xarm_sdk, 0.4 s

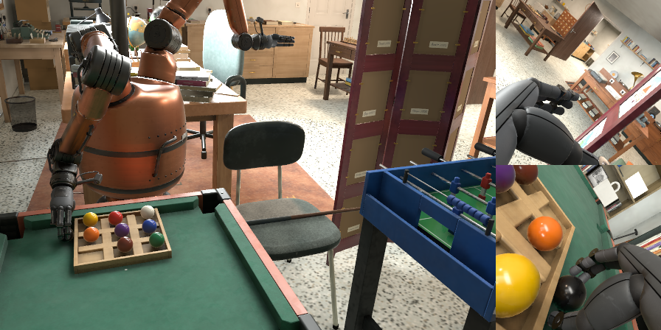R 201 -505 766, 13 -27 -95, 62 -73 29, 44, tips 12 11 104, 20 69 106, 6 68 105, -8 34 55. L 386 569 1165, 96 26 2, 26 -96 8, 81, tips 13 10 103, 18 -89 104, 3 -89 105, -11 -90 102. Camera 982 -1156 1359, -37 84 -39, 91 42 5
right.set_servo_cartesian([201.4, -504.8, 766.1, 163.1, 4.2, 39.3])
right.set_gripper_position(469)
right.move_thumb(12.5, 11.2, 104.4)
right.move_index(20.2, 68.6, 105.6)
right.move_middle(5.5, 67.9, 105.1)
right.move_ring(-8.3, 33.9, 55.3)
left.set_servo_cartesian([385.7, 569.3, 1164.9, 76.0, -85.0, 119.3])
left.set_gripper_position(850)
left.move_thumb(12.6, 10.3, 103.3)
left.move_index(17.8, -89.0, 104.3)
left.move_middle(3.3, -89.5, 105.3)
left.move_ring(-10.6, -90.1, 102.1)

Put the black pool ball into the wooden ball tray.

right.set_servo_cartesian([201.5, -504.9, 766.2, 163.1, 4.1, 39.2])
right.set_gripper_position(341)
right.move_thumb(12.5, 17.0, 104.4)
right.move_index(20.2, 60.7, 105.6)
right.move_middle(5.5, 60.3, 105.1)
right.move_ring(-8.3, 33.7, 55.3)
left.set_servo_cartesian([385.7, 569.5, 1164.9, 76.0, -85.0, 119.3])
